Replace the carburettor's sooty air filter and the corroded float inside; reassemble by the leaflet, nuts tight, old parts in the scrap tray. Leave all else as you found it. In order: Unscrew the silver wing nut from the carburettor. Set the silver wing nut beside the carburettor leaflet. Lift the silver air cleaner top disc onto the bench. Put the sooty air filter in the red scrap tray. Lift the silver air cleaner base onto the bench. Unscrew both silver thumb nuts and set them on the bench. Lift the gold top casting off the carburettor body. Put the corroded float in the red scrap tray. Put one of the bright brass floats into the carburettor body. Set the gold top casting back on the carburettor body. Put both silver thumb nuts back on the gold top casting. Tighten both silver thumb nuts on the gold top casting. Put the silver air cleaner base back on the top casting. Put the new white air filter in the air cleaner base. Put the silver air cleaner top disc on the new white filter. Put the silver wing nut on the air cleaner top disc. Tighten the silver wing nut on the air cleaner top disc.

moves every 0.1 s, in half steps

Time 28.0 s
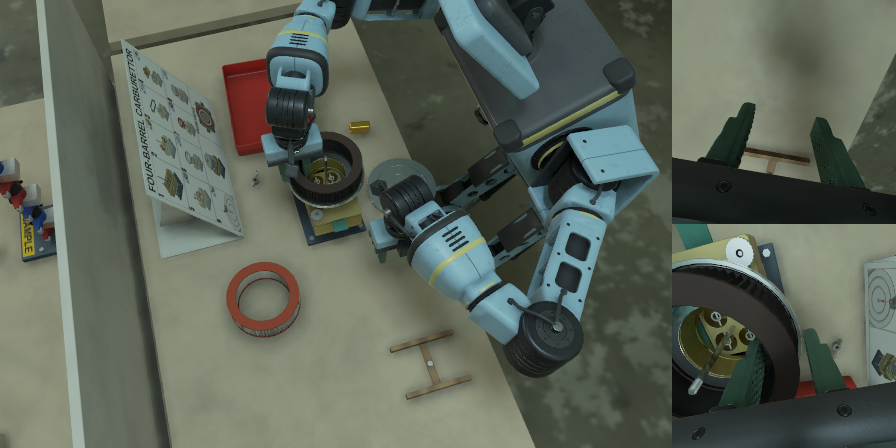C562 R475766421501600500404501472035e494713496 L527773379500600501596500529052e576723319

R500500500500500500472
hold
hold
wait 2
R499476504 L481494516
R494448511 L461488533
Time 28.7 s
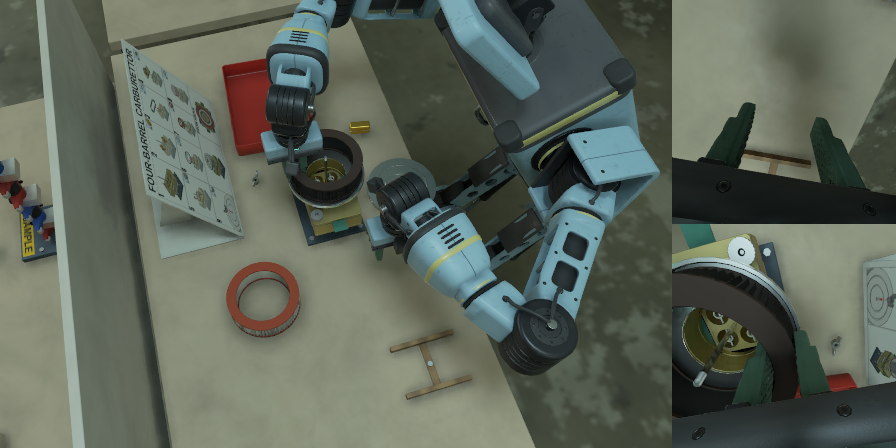C562 R475762422500600501404500472020e494712496 L524772381500600501596500529052e574722320

R484428528e507460518 L443482547e430478538
R477422545e506456529 L432480555498498499500
R474428553 L426478560
R470446557501502498500 L425478561
R462482569501504498500 L425480561
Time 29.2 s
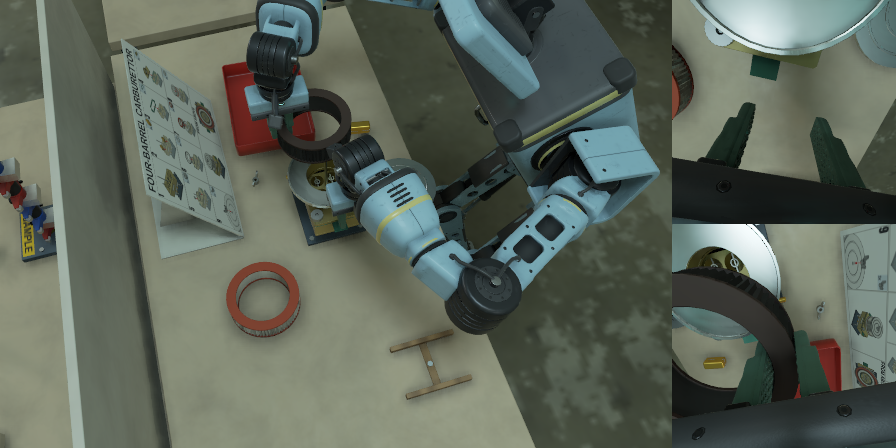C562 R467745435501600500404501473020e495703505 L505766397501600500596499530052e554717335

R455514578 L423478560
R455544578 L423478560
R458558574500502500500 L425478561e449482576
R459566572 L426478560
R459564572498502499500 L429480557
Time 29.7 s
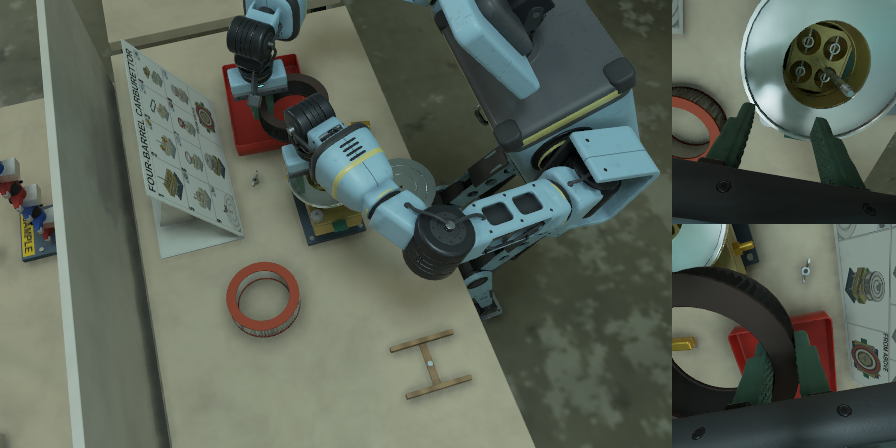C562 R457757454501600500403501474020e492710523 L486761412501600500596499529052e538714356

R459566572 L441494546
R461568570501502498500 L455510534
R462568569501504498500 L473528520
R459568569 L488536509
R459568569500502500500e508530540 L496524502
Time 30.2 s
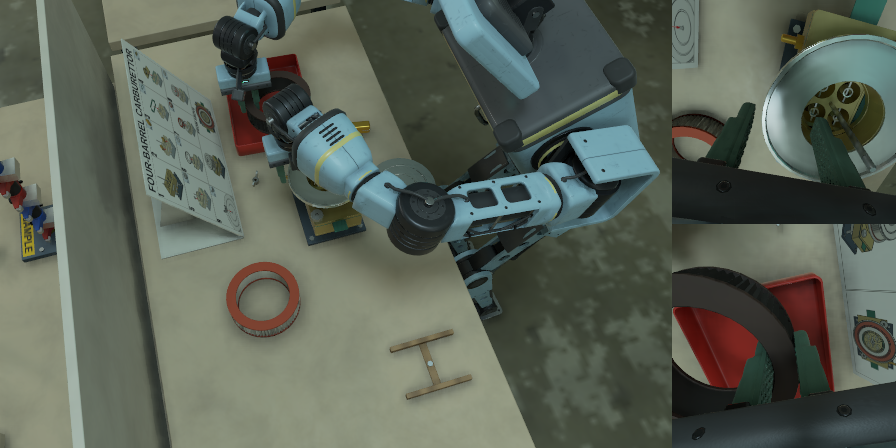C562 R446776474502600500403502476020e492721536 L476764421501600500596499530052e532717369

R461568566e506528532 L500508500499500502500
R471572553500502500500e505530524 L500500500
R478574536
R489566519
R496552505
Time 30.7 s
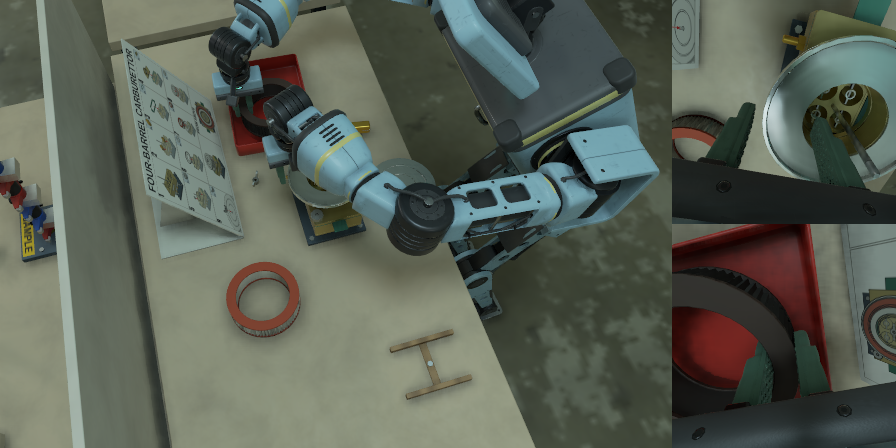C562 R439797487501600500403501477020e493729541 L476765421501600500596499530052e532717369

R500536500
R500524500
R500512500
hold
hold
R501500498499500502514
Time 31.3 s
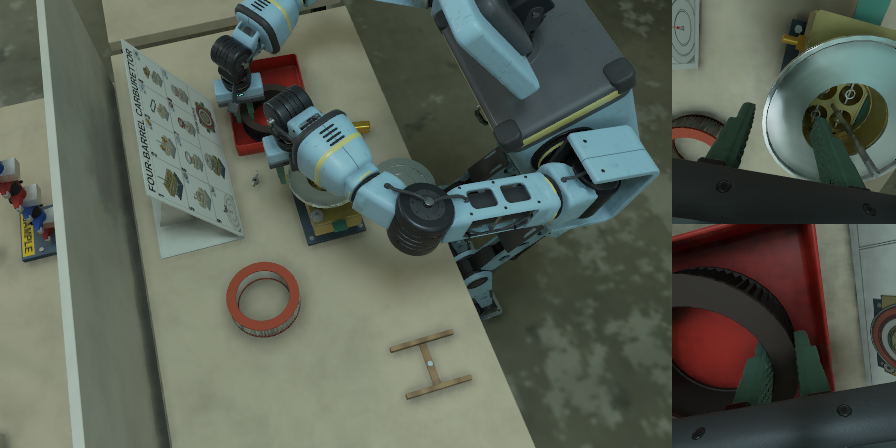C562 R439802487501600500403501477020e493732540 L476765421501600500596499530052e532717369

hold
hold
hold
L500502500
L500516500
L502530501
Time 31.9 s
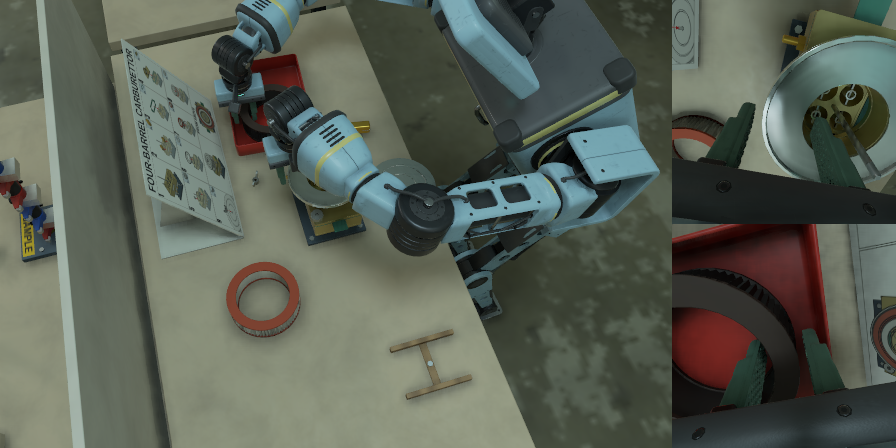C562 R439802487501600500403500477034e493732540 L476767421501600500596499530052e532718369

L502534501e501508496
L501528498e502508494
L500516500e500510497
L500506500e501502498
hold
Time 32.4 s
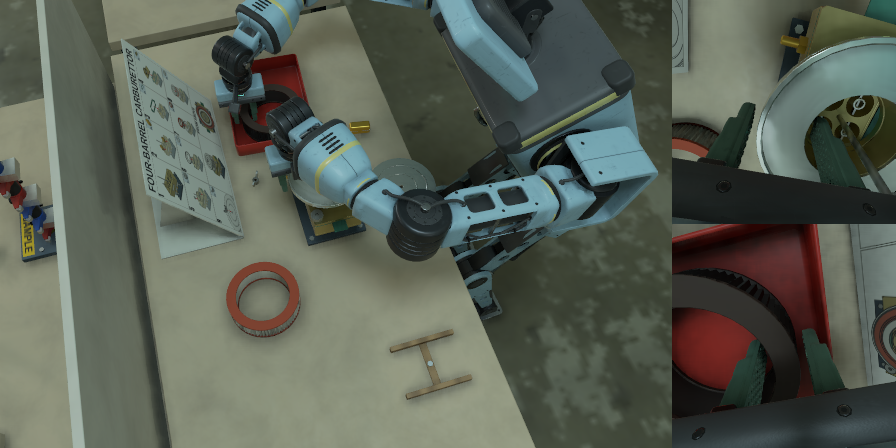C562 R439802487501600500403501477034e493733541 L476773421501600500596499530052e531720368

L500498500502500501477
L500504500
hold
hold
hold
hold
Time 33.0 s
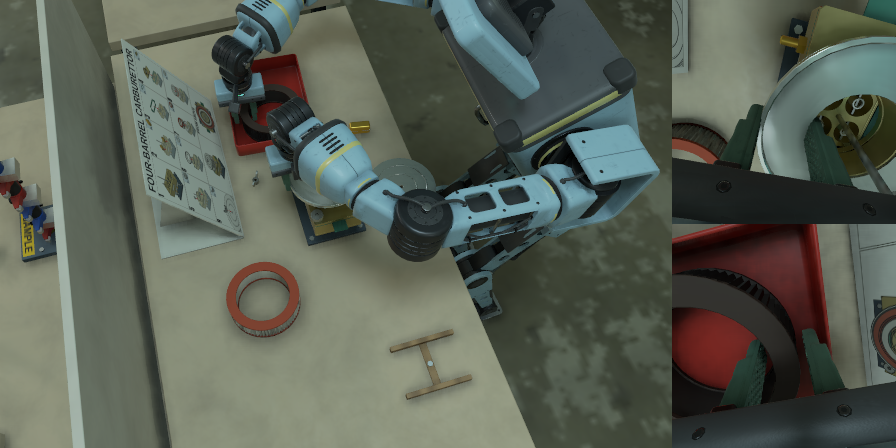C562 R439802487501600500403501477034e493732540 L476773421500600501596499529038e532720368

R503476500501502498500 L498474499
R508450496501508498503 L501450496499500502500
R529436481500526500500 L508428489
R551438468498546499500 L516422482
R566450457498562499500 L522418474
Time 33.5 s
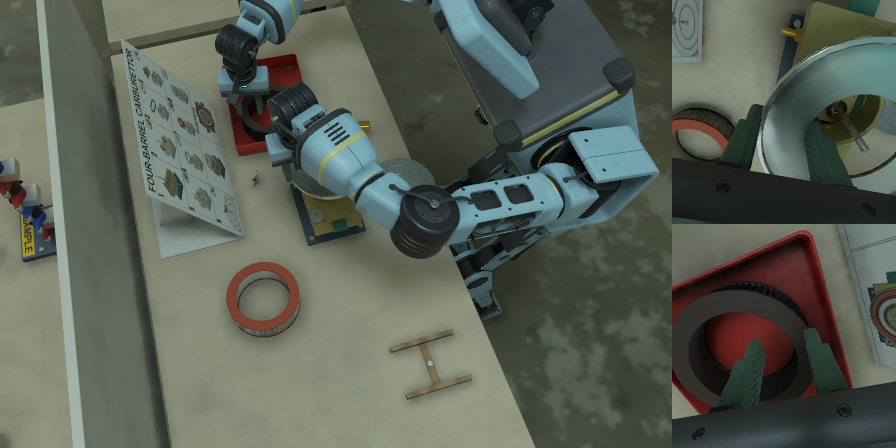C562 R443791484501600500400501492037e494726542 L477762419499600500596501529038e533714366

R576466451501574498500e503472500 L528424469e521460475
R578474448501576498500e500472493 L535450459e527470460
R580472445501578498500 L543476452e532486447
R580472445500580497500 L550508442e538506431
R583472444500580497500 L555534436e542518426
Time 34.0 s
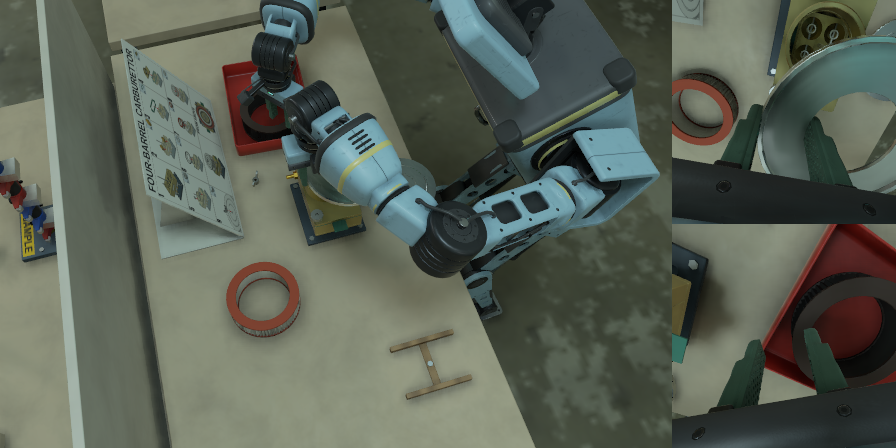C562 R466781468501600500423501564037e494719540 L488749406499600500596501529038e542708353

R583470444500582500500 L553554438
R583470444501582498500 L550566442
R579474446500580497500 L548570446
R578482448501578498500 L546572447
R568488455500566500500e499474457 L543576452
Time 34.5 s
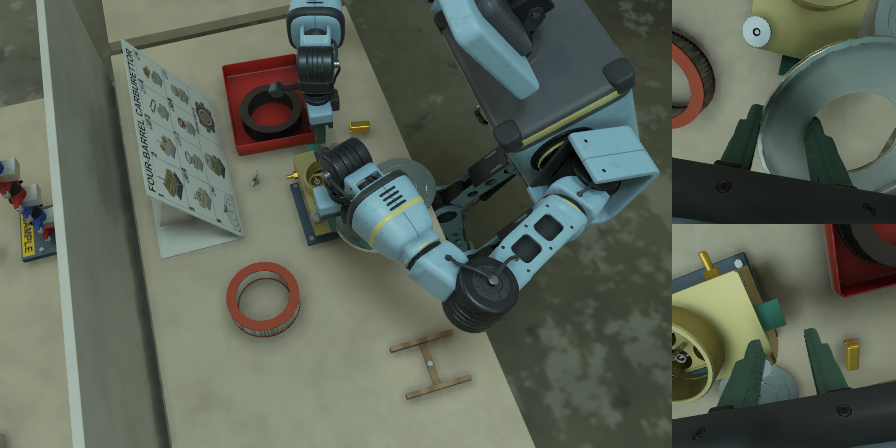C562 R488773453501600500488500599037e493712530 L502767390499600500596501529038e554719334

R550496465500550500500e500478466 L538580456
R526500482501528498500 L528586466
R509500494500510497500 L518594479e521538481
L511594488
L508588493
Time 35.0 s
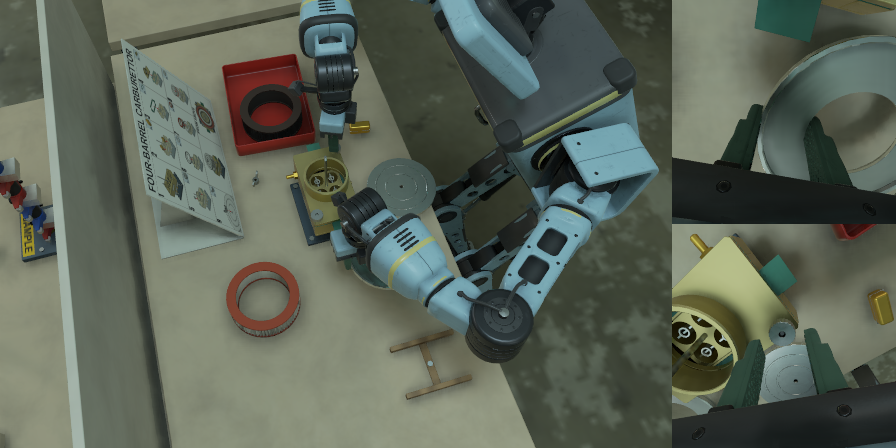C562 R495772448501600500513500599037e493709525 L509792382499600500596501530038e562730327

L505572496
L502552497
L500534500
L502522501
L502514501
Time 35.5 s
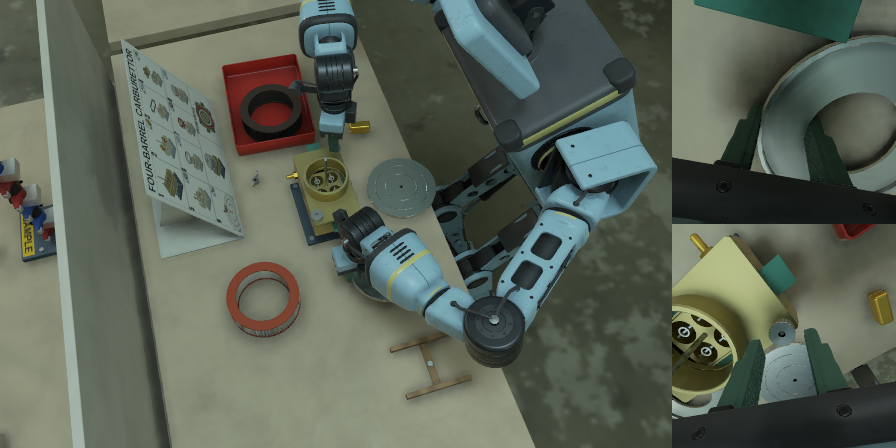C562 R495772448501600500512500599037e493709525 L509805381500600500596500529038e562737327

L500510500499500502500
hold
hold
L500498500500500500500
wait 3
L500500500500500500514
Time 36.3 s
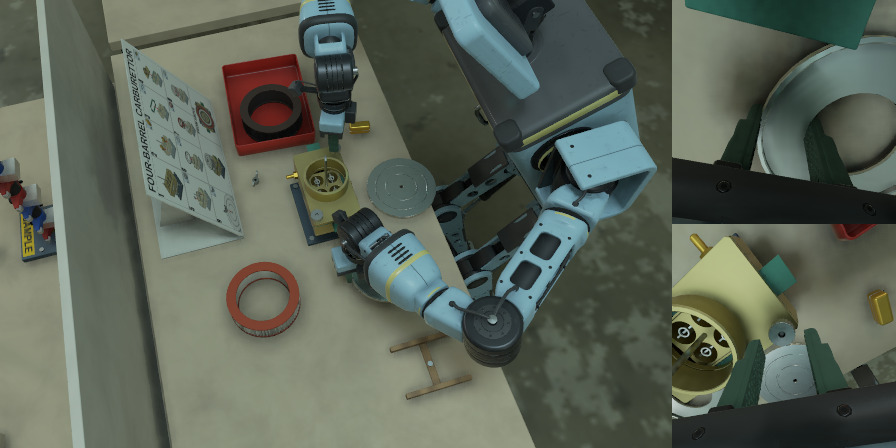C562 R495772448502600500512500599037e493710525 L509806382502600501596498529038e561738327

hold
hold
hold
hold
L500488500499500502500
L499466502498502503500
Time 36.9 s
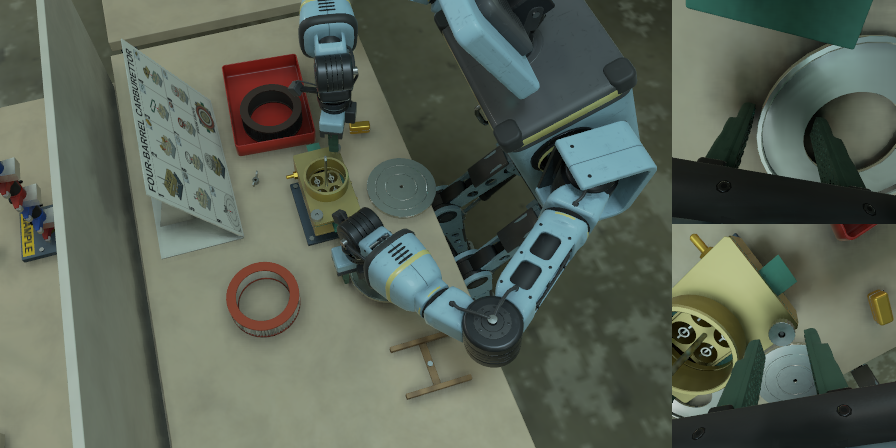C562 R495772448502600500512500599037e493710525 L509805382501600500596499529052e562737327

L494442505499514502500
L486424512500528500484
L477414521500546500500
L470414527500564500500e471456523
L466422532500574500500e466456530
